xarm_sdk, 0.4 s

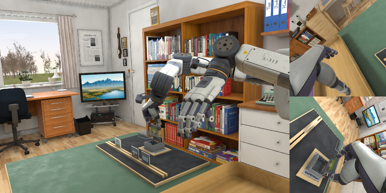R 472 -453 120, -26 -1 -96, 0 -100 2, 30, tips 15 16 124, 15 77 125, 6 44 69, -10 41 61, -22 40 55. L 595 -100 207, 0 0 -100, -100 0 0, 96, tips 15 12 123, 21 -106 124, 4 -106 125, -13 -107 122, -28 -104 102. Camera 1044 306 382, -57 -81 -14, -82 58 -4
right.set_servo_cartesian([472.0, -453.0, 120.0, 179.1, 15.3, -0.4])
right.set_gripper_position(264)
right.move_thumb(15.2, 15.5, 124.5)
right.move_index(15.3, 76.9, 125.1)
right.move_middle(6.3, 43.7, 68.5)
right.move_ring(-9.9, 40.8, 61.2)
right.move_little(-21.7, 40.1, 55.3)
left.set_servo_cartesian([595.2, -100.1, 207.0, -180.0, 0.0, -90.0])
left.set_gripper_position(850)
left.move_thumb(15.0, 12.0, 123.1)
left.move_index(21.1, -105.6, 124.2)
left.move_middle(4.0, -106.2, 125.3)
left.move_ring(-12.6, -106.9, 121.5)
left.move_little(-28.1, -104.4, 102.2)

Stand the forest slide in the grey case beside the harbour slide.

right.set_servo_cartesian([471.4, -454.0, 90.3, 179.9, 15.9, -0.9])
right.set_gripper_position(129)
right.move_thumb(15.3, 21.1, 123.3)
right.move_index(15.6, 73.0, 124.7)
right.move_middle(6.2, 43.7, 69.2)
right.move_ring(-10.0, 40.4, 61.5)
right.move_little(-21.4, 40.1, 55.3)
left.set_servo_cartesian([595.3, -100.3, 206.9, -180.0, 0.0, -90.0])
